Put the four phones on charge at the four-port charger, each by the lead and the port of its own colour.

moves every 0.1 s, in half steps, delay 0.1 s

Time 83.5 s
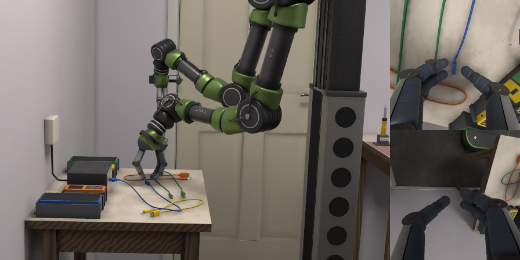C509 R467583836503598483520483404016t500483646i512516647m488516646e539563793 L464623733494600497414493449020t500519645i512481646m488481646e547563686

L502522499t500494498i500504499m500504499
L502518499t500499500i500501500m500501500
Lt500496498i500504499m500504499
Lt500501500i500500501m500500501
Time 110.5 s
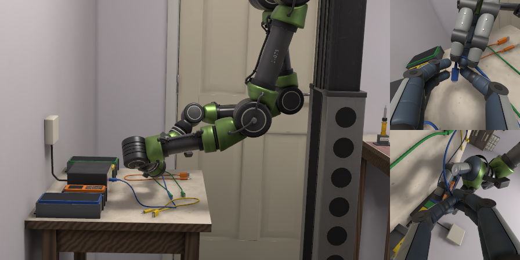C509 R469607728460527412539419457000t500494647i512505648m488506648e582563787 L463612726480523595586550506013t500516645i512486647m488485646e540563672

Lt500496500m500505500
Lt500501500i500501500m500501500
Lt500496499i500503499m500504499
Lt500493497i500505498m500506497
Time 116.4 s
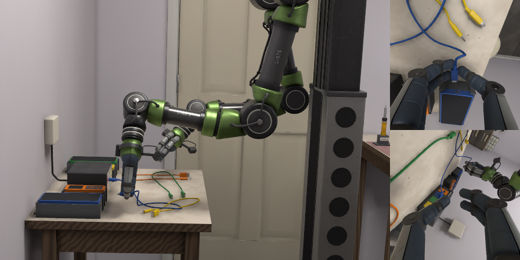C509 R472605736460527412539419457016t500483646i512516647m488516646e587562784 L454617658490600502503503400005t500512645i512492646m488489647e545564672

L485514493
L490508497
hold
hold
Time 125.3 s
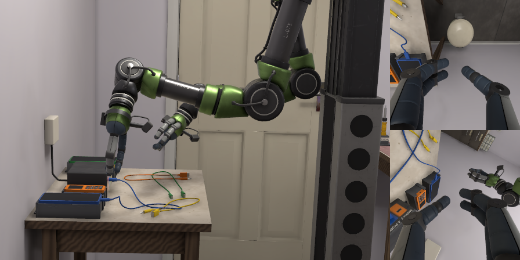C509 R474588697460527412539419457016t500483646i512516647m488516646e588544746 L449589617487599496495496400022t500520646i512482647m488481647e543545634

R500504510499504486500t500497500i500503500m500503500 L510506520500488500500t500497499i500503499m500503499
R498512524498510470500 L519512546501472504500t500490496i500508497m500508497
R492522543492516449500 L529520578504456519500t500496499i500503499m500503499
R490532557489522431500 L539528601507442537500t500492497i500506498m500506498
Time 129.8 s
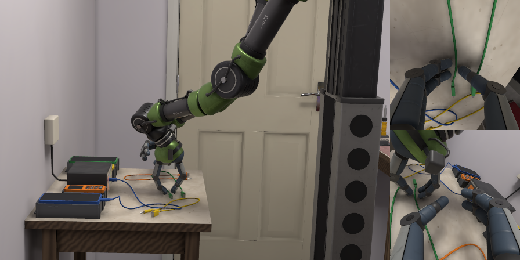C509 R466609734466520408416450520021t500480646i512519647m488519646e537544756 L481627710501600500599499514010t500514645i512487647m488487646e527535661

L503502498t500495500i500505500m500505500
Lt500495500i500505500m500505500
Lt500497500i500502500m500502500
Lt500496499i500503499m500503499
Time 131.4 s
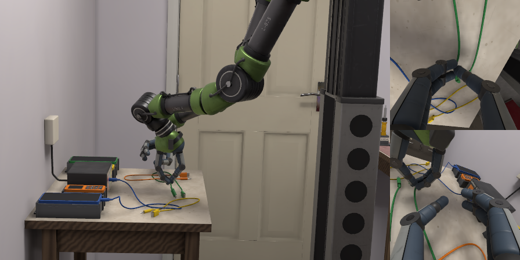C509 R466609734466520408416450520021t500480646i512519647m488519646e537544756 L482619710501600500599499515000t500506645i512496646m488495646e530538658

hold
hold
L503492498502500503500
L503486498505502506500
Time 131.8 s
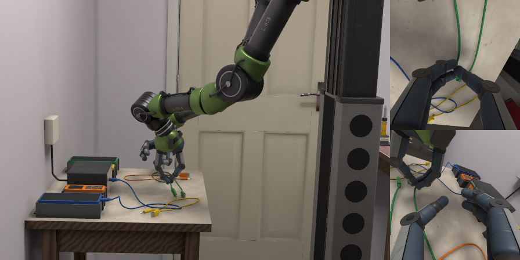C509 R466609734466520408416450520021t500480646i512519647m488519646e537544756 L482619710502600500599498515000t500506645i512496646m488495646e530538658

L503480498504514519500
L503480498501530532500t500496499
L505482496497544540500
L505486496491552541500
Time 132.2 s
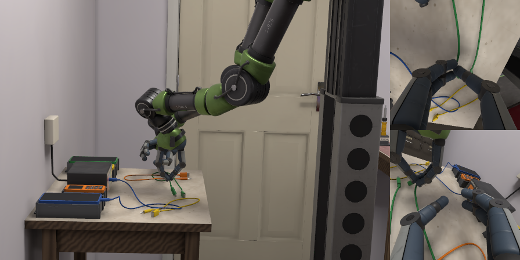C509 R466609734466520408416450520021t500480646i512519647m488519646e537544756 L481616710492600503599507508000t500506645i512496646m488495646e535540656

L502488496486556542500i500503499m500503499
L500488497485558541500
L499488496486558538500
L498490494486560535500i500503499
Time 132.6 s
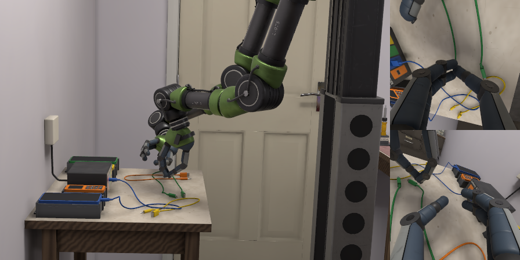C509 R466609734466520408416450520021t500480646i512519647m488519646e537544756 L481614710469595503592531475000t500505645i512496646m488496646e544543653

R504500492501500504500 L498490494488562534500
R506502488500500510500 L495490494490562534500
R511504482500500510500 L497490492495562534500
R512504476 L494492492500562534500t500498499i500502499m500502499
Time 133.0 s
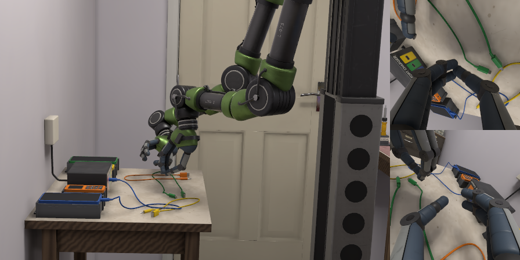C509 R466609733465520408417449520021t500480646i512519647m488519646e538544755 L480612709453587510569544443000t500505645i512496646m488496646e551546649

R513504473500502497500 L495492489508562534500
R513504471501502492500 L493494490513562535500
R513504471501500492500 L493494490518560534500
R513504471501500494500 L493494490520560535500
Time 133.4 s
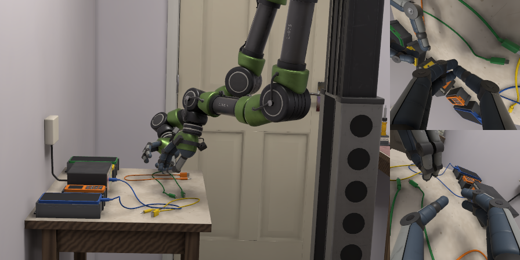C509 R468610729465520409417448521021t500480646i512519647m488519646e541545753 L478611709444576532534557425000t500505645i512496646m488496646e559548639

R512506472 L492494489522560533500
R514506472 L492496489525560531500
R514506472 L490496490527560527500
R513506473 L489496491529558526500
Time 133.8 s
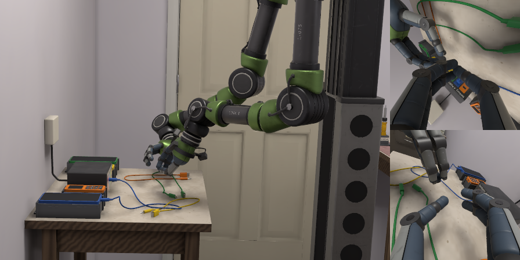C509 R470611724465521409416450521021t500480646i512519647m488519646e543546751 L476610708448560561495569428000t500505645i512496646m488496646e569548629

R511504477 L489496491525550521500
R508502484 L491496491520538517500
R506500491 L495496494511522512500
hold
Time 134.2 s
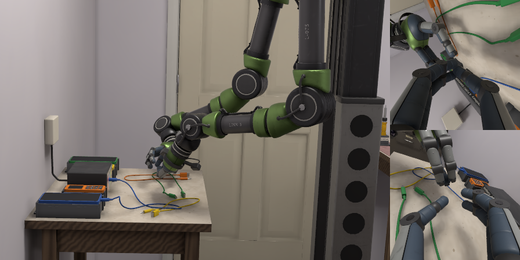C509 R472612721465521409416450521021t500480646i512519647m488519646e545546749 L475609707464543582466576445000t500505645i512496646m488496646e572548628

hold
hold
hold
hold
hold
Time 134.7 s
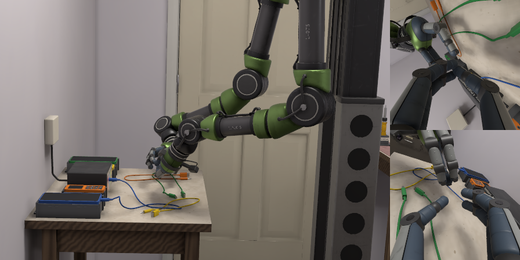C509 R472612720465521409416450521021t500480646i512519647m488519646e546547749 L475609707466541585462576448000t500505645i512496646m488496646e573548629

hold
L507496482503494498500t500499499i500501499m500501499
R502500499503502500500t500503500i500497500m500497500 L512494459507486492500t500504500i500495500m500495500
R505500494507512500500t500506498i500495498m500496499 L524490421512472489500t500510500i500490500m500490500
R511498487516526498500t500502500i500498500m500498500 L533486389517460485500t500512501i500488501m500489501
R517498480525546494500 L539484367521452485500
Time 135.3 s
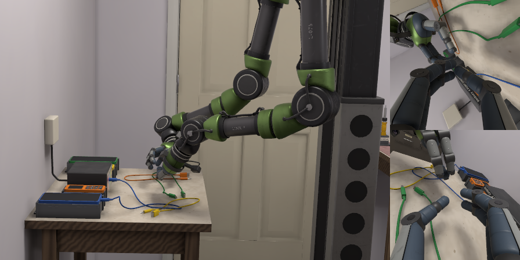C509 R472612720464522410416450522017t500483645i512517647m488517646e547547749 L476608701461539583468579448000t500509645i512492646m488492646e577547627

R520494473535564490500 L540482362523450483500t500504500
R522494469538574484500 L538482366525450487500m500498500
R520492470537578480500 L535484378523454488500
R519494471534580475500 L528488406520464493500
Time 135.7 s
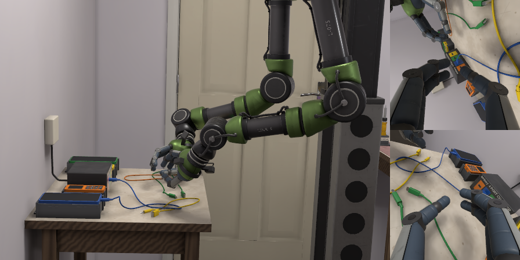C509 R474613716440540431423449538016t500483646i512516647m488516646e570548741 L482605678442534574491588453016t500517645i512484647m488484647e595543626

R517494473529580472500 L517492435514476495500
R516494471524580468500 L508496467506486498500
R513494471518580464500 L502498486
R512494469512580462500
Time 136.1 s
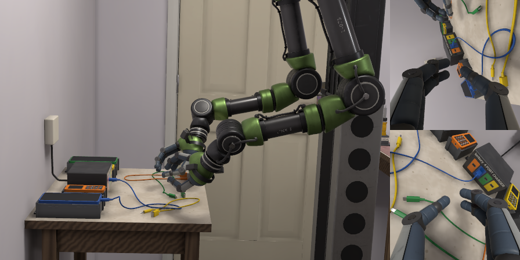C509 R477613712426561473438451561016t500483646i512516647m488516646e589544746 L485603665431530566501592461017t500517645i512483647m488484647e603540632

R512496469507580458500
R512496469500580456500
R510498470494580455500
R512500472488580457500
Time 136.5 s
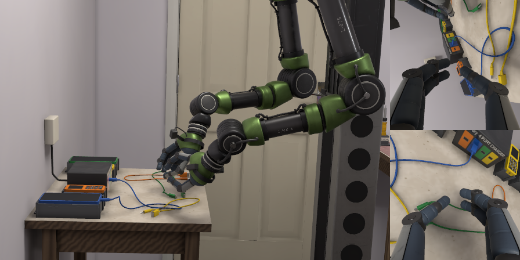C509 R479612708439578510461459583016t500483646i512516647m488516646e582545754 L485603664431530566502592461017t500517645i512483647m488484647e604539632

R511500475482578459500
R512500476477578462500
R511502477472578466500
R512506479468580469500
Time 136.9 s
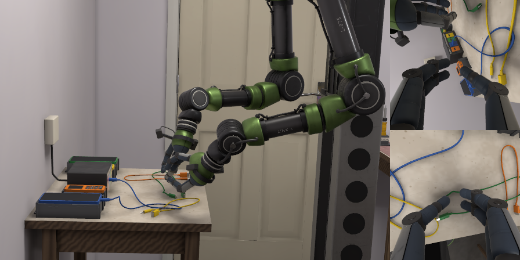C509 R481613704468592524495473596016t500483646i512516647m488516646e572547750 L485603664431530566502592460017t500517645i512483647m488484647e604539632

R512508479462580476500
R511510482459578481500
R509514486459574488500
R507518492467560492500
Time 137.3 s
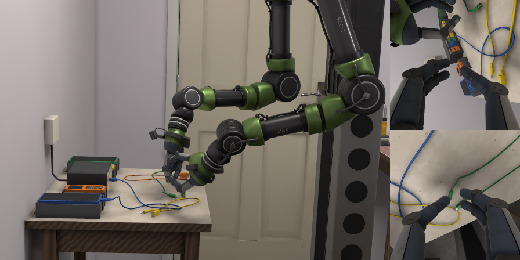C509 R483614700493599513537491593016t500483646i512516647m488516646e570547748 L485603664431530566502592460017t500517645i512483647m488484647e604539632

R506520495478542497500
R504514499487522499500
hold
hold
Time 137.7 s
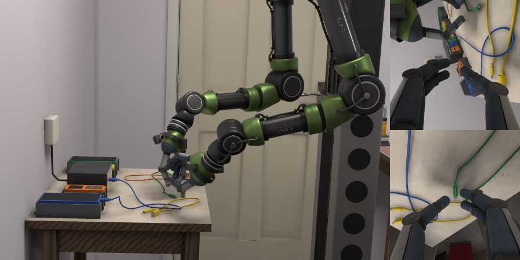C509 R484617698498600498562502579016t500483646i512516647m488516646e573547749 L485603664431530566502592460017t500517645i512483647m488484647e604539632

hold
R500522503508500494500t500501500i500499500m500499500
R500540503513502491500
R497546502513502491500
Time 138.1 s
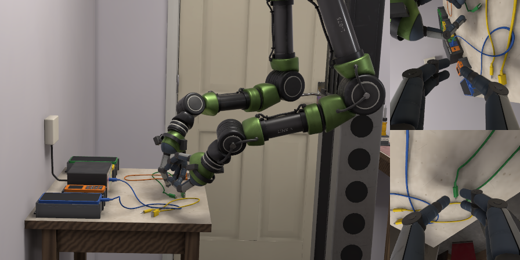C509 R484618699499600498563502578016t500483646i512516647m488516646e573547749 L485603664431530566502592460017t500517645i512483647m488484647e604539632

R498538501508502494500
R500530500
R501524502
R503516500
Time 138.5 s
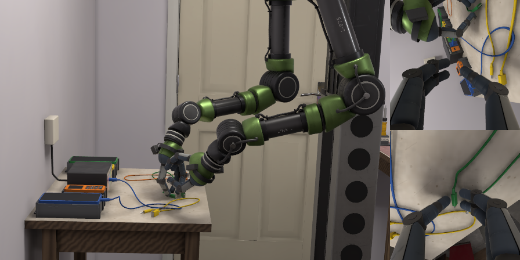C509 R484625699503600504563495577015t500484646i512516647m488516646e569548747 L485603664431530566502592460017t500517645i512483647m488484647e604539632

hold
Rt500499500
hold
Rt500503501i500495500m500496501
Rt500503501m500496500
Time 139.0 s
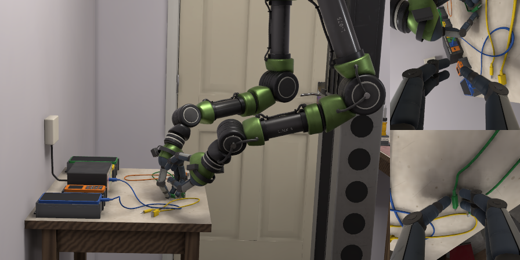C509 R484627699503600504563495577014t500485645i512515647m488515646e568548747 L485603664431530566502592460017t500517645i512483647m488484647e604539632

Rt500504501i500494500m500495500
Rt500505500i500494500m500494500
Rt500506500i500494500
Rt500502499i500498499m500499499
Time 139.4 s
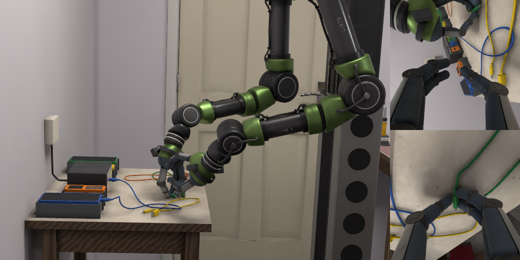C509 R484627698502600504563496577006t500487646i512510647m488511647e568548747 L485603664431530566502592461017t500517645i512483647m488484647e604539632

Rt500505497i500496497m500496497
Rt500508496i500493496m500494496
Rt500509496i500492496m500492497
R502498503
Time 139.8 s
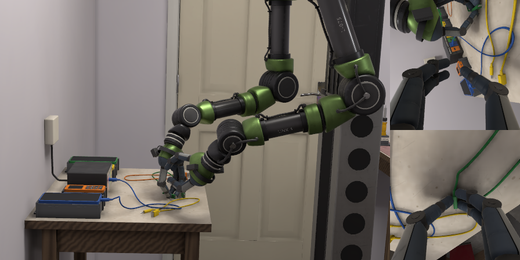C509 R484627699503600504563495577003t500490645i512509647m488510646e568548747 L485603664431530566502592460017t500517645i512483647m488484647e604539632

R502492503m500493498
R501484502
R502474499
R502466499
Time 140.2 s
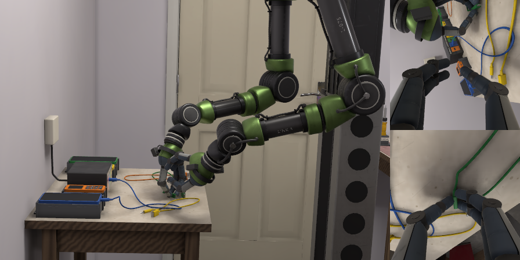C509 R484626699503600504563495577002t500490644i512509646m488510647e568548747 L485603664431530566502592460017t500517645i512483647m488484647e604539632

R503464500
R501472502
hold
R500494500
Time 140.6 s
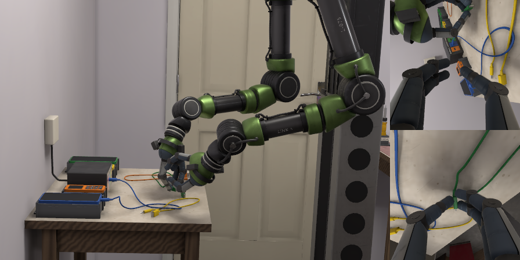C509 R484621699503600504563495577002t500490644i512509646m488509647e570548748 L485603664431530566502592460017t500517645i512483647m488484647e604539632

hold
hold
hold
R500490500500494500500
R500482500500486500500
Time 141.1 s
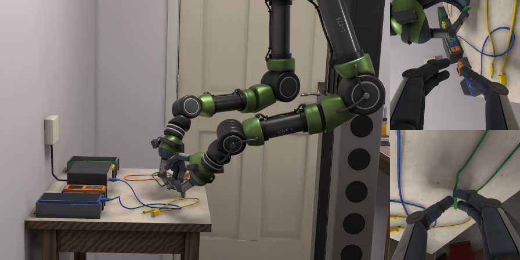C509 R484620699503600504563495577002t500490644i512509646m488509647e570548748 L485603664431530566502592460017t500517645i512483647m488484647e604539632

R498480501502468499500
R498484501502448499500
R497488502502434499500
R496490501502428499500
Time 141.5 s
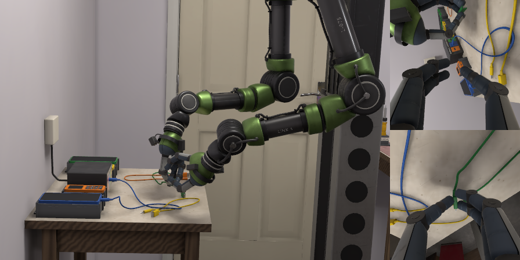C509 R484617699503600505550494586002t500490644i512509646m488509647e568548747 L485603664431530566502592460017t500517645i512483647m488484647e604539632

R494488502502426499500
R494488502502426499500
R492488503502426499500
R492490503500426500500
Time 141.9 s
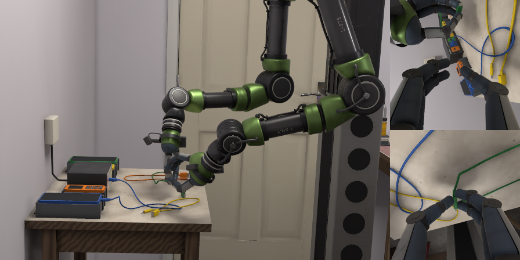C509 R483616699500600507510493599002t500490644i512509646m488509647e564548744 L485603664431530566502592460017t500517645i512483647m488484647e604539632

R492490503500426500500
R492490503500428503500
R492492503500428507500
R494492505500428510500
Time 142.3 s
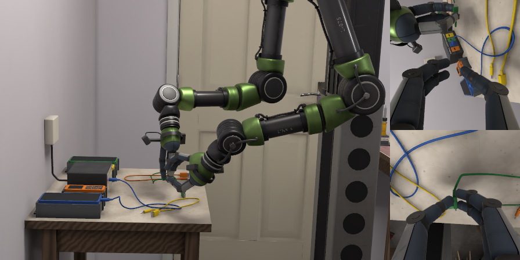C509 R481614700497600507467492594002t500490644i512509646m488509647e558548742 L485603664431530566502592460017t500517645i512483647m488484647e604539632

R495492504499428516500
R496492505498430521500
R496492505498432524500
R496492505498432528500
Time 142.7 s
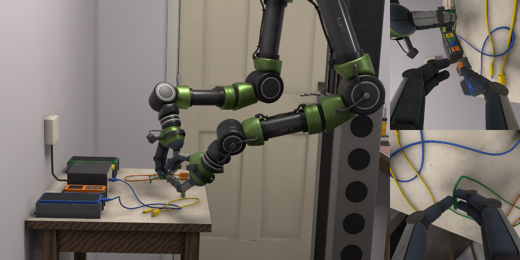C509 R479613701486599503432488572002t500490644i512509646m488509647e556548742 L485603664431530566502592460017t500517645i512483647m488484647e604539632

R494492505501432529500
R496494505503432528500
R494492505508432524500
R494492505511432522500
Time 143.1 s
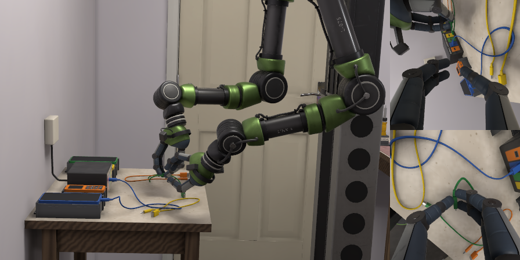C509 R478612701470595494412475540002t500490644i512509646m488509647e559548743 L485603664431530566502592460017t500517645i512483647m488484647e604539632

R492492503515432521500
R492494503516430518500
R492494503519430516500
R491492504519430513500
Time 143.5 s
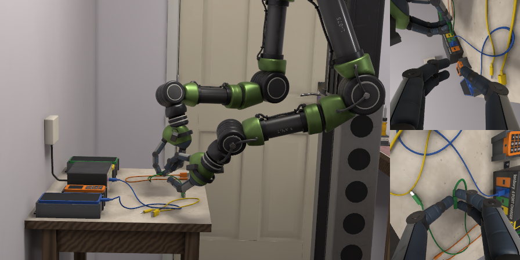C509 R476611702462592487407462500002t500490644i512509646m488509647e560548743 L485603664431530566502592460017t500517645i512483647m488484647e604539632

R491492504521430512500
R491492504521430512500
R491492504520430510500
R491492504520432510500
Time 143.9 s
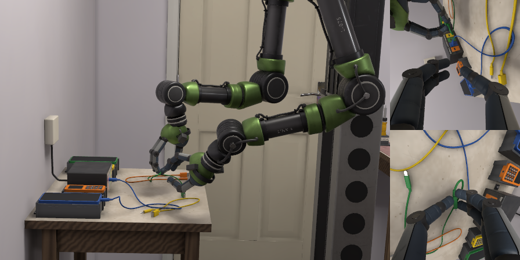C509 R474609702462591482419458459002t500490644i512509646m488509647e559548743 L485603664431530566502592460017t500517645i512483647m488484647e604539632

R491492504520432507500
R491492504522430506500 L502500503
R491492504522430503500 L503500518500496500500
R491492504522430499500 L504500536498492501500
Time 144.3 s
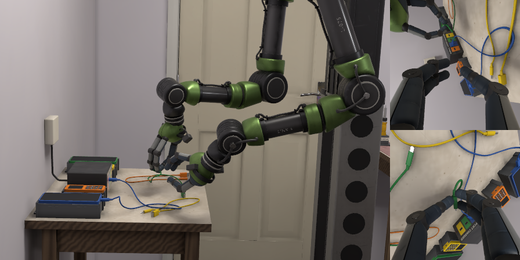C509 R473608703466591477445461426002t500490644i512509646m488509647e558548742 L485603664431530566502592460017t500517645i512483647m488484647e604539632

R491494504521432495500 L508500561497488502500
R491494504520436493500 L510502582496484505500
R490494503517436490500 L511500596496480505500
R488492501518436487500 L511500606496478505500
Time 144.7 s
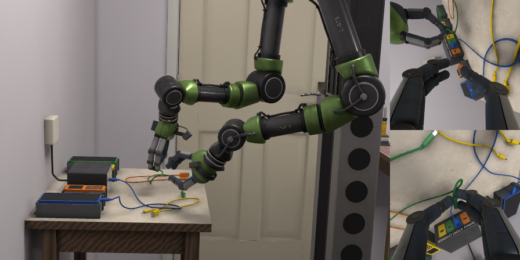C509 R471607704477595477480473406002t500490644i512509646m488509647e556548741 L486604673427531561504591459017t500517645i512483647m488484647e602539620

R490492503517434483500 L510498612495476506500
R488492504516432481500 L509498615495476506500
R489492505511430482500 L507498614495476506500
R489492505508428487500 L503500612495478506500
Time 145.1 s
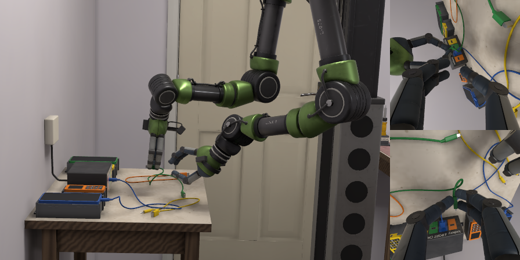C509 R469606704495598481515482403002t500490644i512509646m488509647e551547738 L487605691418530549507590457017t500517645i512483647m488484647e585543610

R491492504505428489500 L492504598495480506500
R491492504502428493500 L481506579495482504500
R492492503500436497500 L473508552497488502500
R494494502500448500500 L474508529
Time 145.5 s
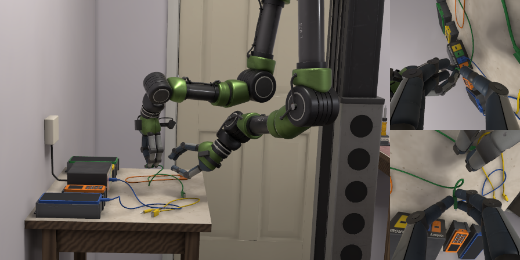C509 R467605705509599486553483417002t500490644i512509646m488509647e549547737 L486605708412528538509589455017t500517645i512483647m488484647e570547621

R496496501498466501500 L484506512
L492502503
hold
hold
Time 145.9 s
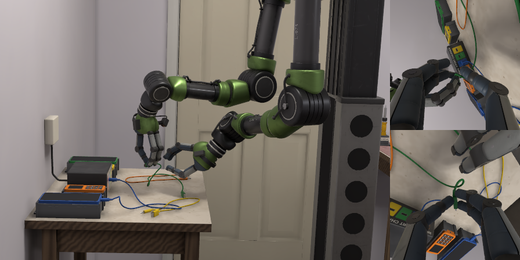C509 R466605705513598488571483432002t500490644i512509646m488509647e550547738 L482606711411528535510588454017t500517645i512483647m488484647e568548627

hold
hold
hold
L503500500
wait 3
R502500496498496501500 L499500496497496500500
R500500490494492502500 L495502489494492502500
